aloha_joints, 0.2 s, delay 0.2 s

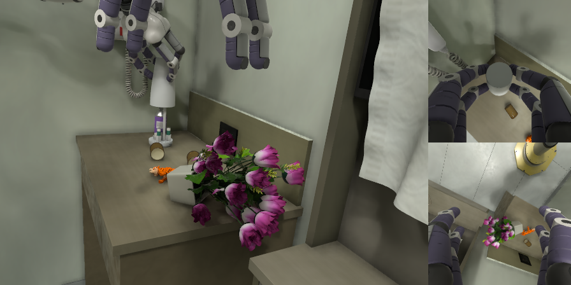R joints 146 49 -112 93 -54 109 125, 588 -437 380, 0 0 -100, -14 99 0, 202, tips 29 -117 235, 29 116 235, -29 116 235, -29 -116 235. L joints 121 7 -109 60 -95 76 -21, 1021 115 284, 62 19 -76, 29 -96 0, 43, tips 30 33 234, 29 -35 233, -29 -42 234, -29 39 235. Torso joints 404. Camera 273 -794 384, 73 62 -29, 67 -74 9
[2.105, 0.125, -1.899, 1.044, -1.662, 1.334, -0.361, 0.21, 0.030, 0.033, 0.234, 0.029, -0.035, 0.233, -0.029, -0.042, 0.234, -0.029, 0.039, 0.235, 2.543, 0.854, -1.951, 1.627, -0.949, 1.896, 2.186, 1.00, 0.029, -0.117, 0.235, 0.029, 0.116, 0.235, -0.029, 0.116, 0.235, -0.029, -0.116, 0.235, 0.404]

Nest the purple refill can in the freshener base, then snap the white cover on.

[2.068, 0.145, -1.941, 1.122, -1.696, 1.279, -0.283, 0.14, 0.030, 0.005, 0.222, 0.029, 0.005, 0.217, -0.029, 0.005, 0.217, -0.029, -0.006, 0.216, 2.543, 0.854, -1.951, 1.627, -0.949, 1.896, 2.186, 1.00, 0.029, -0.117, 0.235, 0.029, 0.116, 0.235, -0.029, 0.116, 0.235, -0.029, -0.116, 0.235, 0.404]
